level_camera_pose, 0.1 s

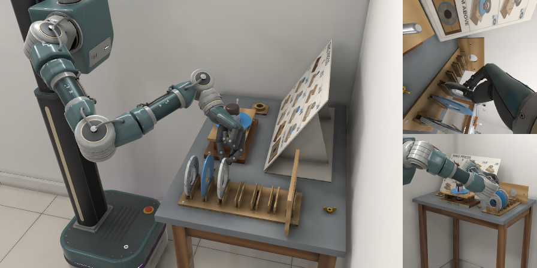R 35 652 833, -21 71 -68, 96 0 -29, 2, tips 16 35 125, 26 51 126, 6 52 124, -10 41 61, -21 40 55. Base. Camera 1540, -3 56 83, 100 5 0
R509663458479571432596500471002t500500500i500500500m500500500r500500500l500500500 B500500500

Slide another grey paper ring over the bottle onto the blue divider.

R509653461482566427598503478000t502526490i495487495m499494497r500500498l500500499
